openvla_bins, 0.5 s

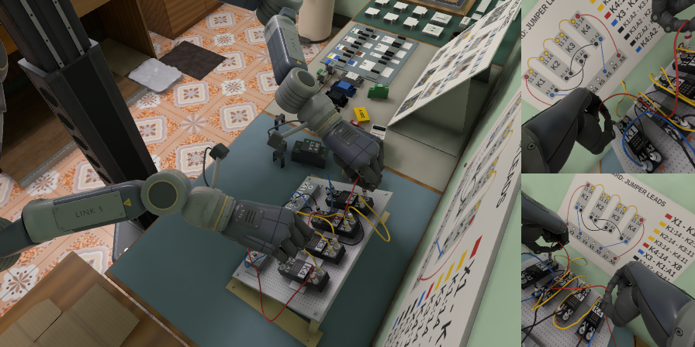R 66 121 599, 57 56 60, 76 -9 -64, 0, tips 18 39 107, 19 50 108, 7 45 62, -10 43 56, -22 42 51. L 211 29 689, 47 73 49, -49 -25 84, 0, tips 18 -38 106, 19 -50 108, 6 -45 63, -10 -43 56, -22 -42 51. Base. Camera 734, -5 -59 -80

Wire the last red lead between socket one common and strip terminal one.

128 128 128 128 128 128 0 128 128 128 128 128 128 128 128 128 128 128 128 128 128 128 130 131 132 128 128 128 0 128 128 128 128 128 128 128 128 128 128 128 128 128 128 128 128 128 128
